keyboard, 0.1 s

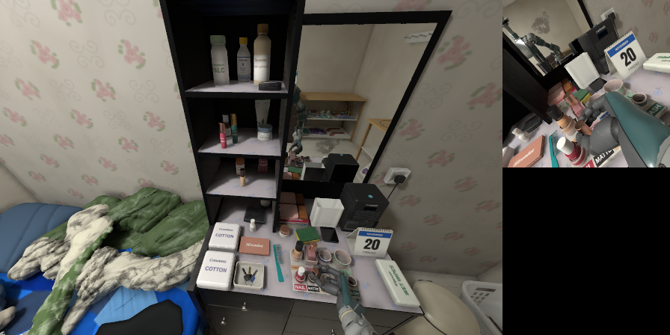R 231 645 288, -62 40 68, 75 3 66, 15, tips 16 28 124, 24 57 126, 6 59 125, -10 42 56, -22 42 51. Base. Head -15 34. Camera 978, 0 56 83, 100 0 0

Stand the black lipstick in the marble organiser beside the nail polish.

> x15 thumb 0 -4 2 index 1 2 0 middle 0 1 0
